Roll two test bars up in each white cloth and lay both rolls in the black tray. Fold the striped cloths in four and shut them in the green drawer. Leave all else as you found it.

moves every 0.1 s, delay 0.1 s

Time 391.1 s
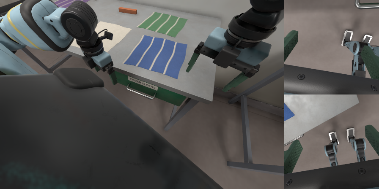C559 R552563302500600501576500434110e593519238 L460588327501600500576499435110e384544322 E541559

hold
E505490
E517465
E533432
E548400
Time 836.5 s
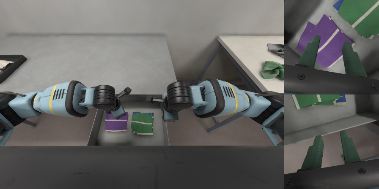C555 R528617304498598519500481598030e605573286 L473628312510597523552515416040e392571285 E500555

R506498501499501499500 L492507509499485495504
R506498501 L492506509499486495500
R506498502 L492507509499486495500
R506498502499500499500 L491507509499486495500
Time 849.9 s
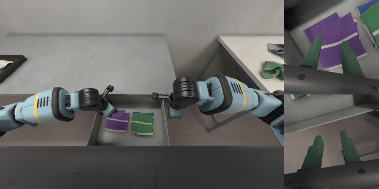C555 R534615305501599517501483599030e609570284 L460634317516594529577507436033e380573272 E500555

L520516506500491494500
L516518507500494496500
L512521507500496497500
L508524508
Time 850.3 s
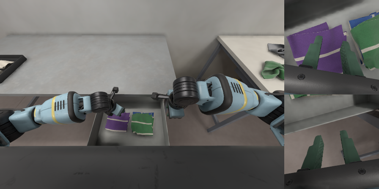C555 R534615305501598517501483598030e609570284 L469642320519593531585500447033e386581274 E500555

L506525509
L506525509e511508503
L506524509e511507503
L504522508
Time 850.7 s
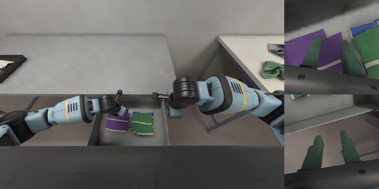C555 R534615305501598517501483598030e609570284 L472653324520593531585500447033e391586275 E500555

L504519506
L502513504
L502507503
L500504501
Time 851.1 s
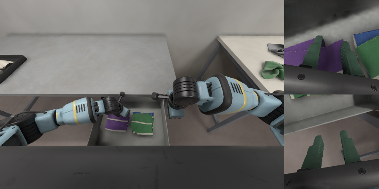C555 R534616306501598517501483598030e609570284 L473660326520593531585500447033e395589275 E500555

L500501500
L500500500
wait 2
L500501500
L500502500500499499500
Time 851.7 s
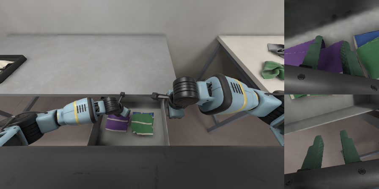C555 R534615306501598517501483598030e609570284 L473661326520593531585500447033e396589275 E500555

L500504501
L500506502
L500506501
L500505501
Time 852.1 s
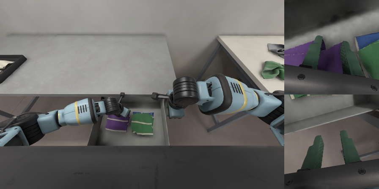C555 R534615306501598517501483598030e609570284 L473663327520593532585499448033e396590275 E500555

L501504501
L501503501
L500502500
hold
hold
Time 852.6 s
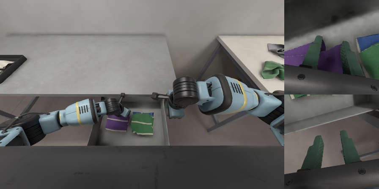C555 R534616306501598517501483598030e609570284 L473664327520593532585499448033e397591275 E500555

L500502499500500500493
L501502499500500500490
L502502499
L502502499499500500495
L502502498
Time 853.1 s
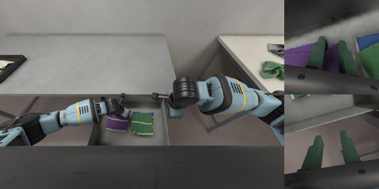C555 R534616306501598517501483598030e609570284 L474664327520593532585499448018e397591275 E500555

L501502498500500500496
L502502498
L501502498500500500496
L501502498
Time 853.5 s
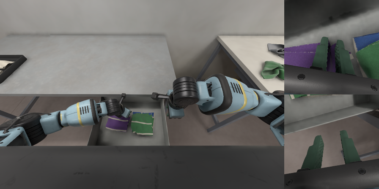C555 R534616306501598517501483598030e609570284 L475664326520592532585499448010e397591275 E500555

L501502499499500500497
L502502498
L501502499500500500504
L501502499
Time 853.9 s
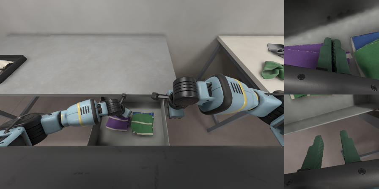C555 R534615306501598517501483598030e609570284 L475664326521593532585499448005e398592275 E500555

hold
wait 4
L499501499500500501504
L499499498
L499496498
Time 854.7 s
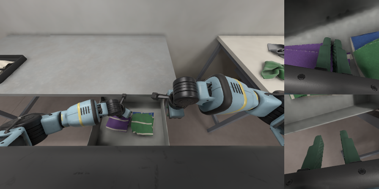C555 R534615306501598517501483598030e609570284 L475664326520593532585499448007e398592275 E500555

L498492498500500500503
L497486496
L495481494500500500503e489490501
L494475492e487487501
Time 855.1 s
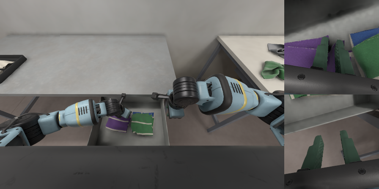C555 R534615306501598517501483598030e609570284 L475660324520593532585500448013e396591275 E500555

L493472490499500500503
L493470489
L491471490500501501500
L486475491500504503500
